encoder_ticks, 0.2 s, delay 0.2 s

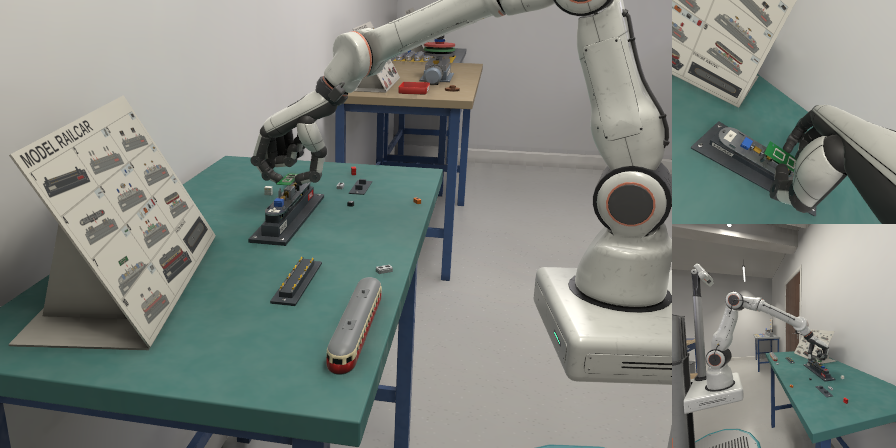R joints 22 12 102 5 34 -30, 665 -189 69, 0 0 -100, 98 -18 0, 11, tips 24 43 154, 25 88 157, 9 62 98, -14 58 88, -31 57 79. Torso joints 397. Base. Camera 486 1193 485, 6 -94 -34, -100 -6 0
2294,2188,3209,2104,2440,1707,11,24,43,154,25,88,157,9,62,98,-14,58,88,-31,57,79,397,0,0,2048

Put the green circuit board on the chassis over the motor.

2294,2193,3218,2119,2425,1691,8,24,45,154,25,87,157,9,62,99,-14,58,87,-29,57,80,397,0,0,2048
